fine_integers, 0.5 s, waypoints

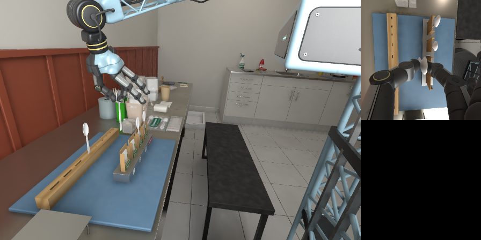R 681 -39 281, 0 -36 -93, -96 -25 10, 0, tips 0 -13 176, 30 110 168, 0 10 179, -30 111 168. Base. Camera 200 513 482, 34 -86 -37, -92 -39 7
68072,-3927,28094,22571,-17034,3121,0,0,-1330,17592,3034,10994,16770,0,961,17851,-3034,11095,16772,0,0,0

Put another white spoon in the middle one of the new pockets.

60444,-2872,28011,22487,-17004,2962,16,0,-1138,17513,3034,11003,16761,0,454,17648,-3034,11125,16722,16,0,2
